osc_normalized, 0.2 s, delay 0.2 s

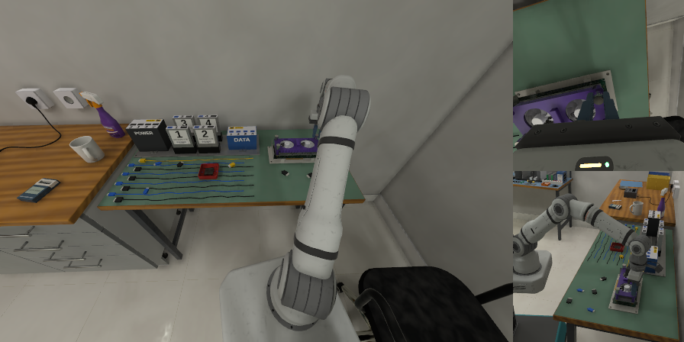R 630 -337 95, 0 0 -100, -35 -94 0, 17. Camera 1 131 590, 67 -17 -72, -24 -97 0

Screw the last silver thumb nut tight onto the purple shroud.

[0.004, -0.001, 0.002, 0.002, 0.003, 0.447, 0.41]
